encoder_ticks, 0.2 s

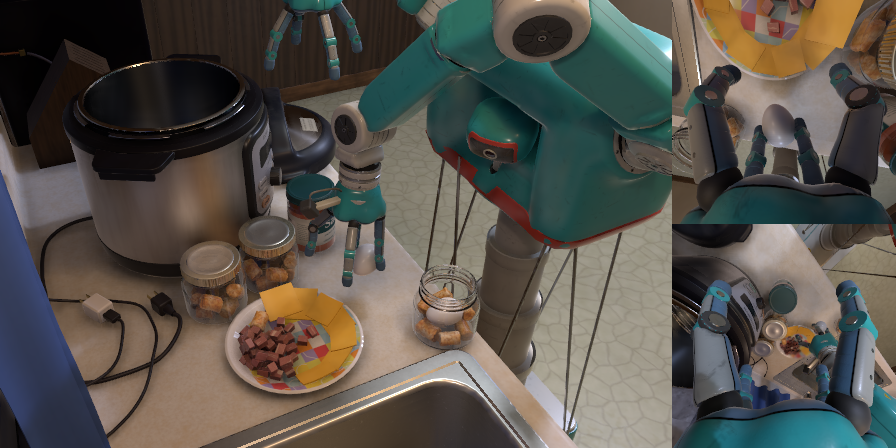R joints 121 50 -78 94 126 -99 -18, 387 -109 343, 0 0 -100, 0 100 0, 126, tips 0 -73 123, 72 0 123, 0 72 123, -72 0 123. L joints 133 27 -128 106 -54 43 40, 415 82 97, 12 8 -99, 83 -55 5, 96, tips 0 66 123, 63 0 123, 0 -44 132, -26 0 132. Torso joints 481. Camera 757 758 739, -34 -72 -61, -90 43 -1
3427,2620,1163,3114,3479,924,1846,126,0,-73,123,72,0,123,0,72,123,-72,0,123,3558,2354,588,3256,1434,2538,2503,96,0,66,123,63,0,123,0,-44,132,-26,0,132,481

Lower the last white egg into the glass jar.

3427,2620,1163,3115,3479,924,1847,126,0,-73,123,72,0,123,0,72,123,-72,0,123,3597,2439,619,3277,1482,2612,2443,81,0,66,123,63,0,123,0,-36,133,-19,0,131,481
